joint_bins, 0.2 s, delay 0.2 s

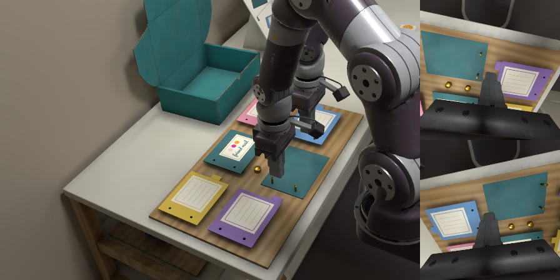R joints -19 17 25 119 1 19 19, 345 -89 93, 0 0 -100, -1 100 0, 0. L joints -22 16 28 116 0 20 22, 342 74 89, 0 0 -100, -1 100 0, 0. Torso joints 691. Base. Camera -53 789 862, 48 -61 -63, -83 -54 -11

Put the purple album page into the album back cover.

110 142 125 111 128 134 147 1 154 131 131 127 127 123 103 1 128 128 128 128
